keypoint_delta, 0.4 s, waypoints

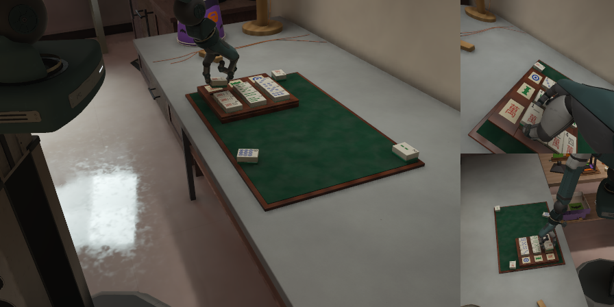R -59 469 1135, -24 96 17, 92 17 34, 26, tips 16 18 124, 15 74 125, 7 45 62. Base. Camera 1412, -3 53 85, 100 6 0

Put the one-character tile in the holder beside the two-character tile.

R501518494517504504490498494t501510498i501489498m500500500 B500500500
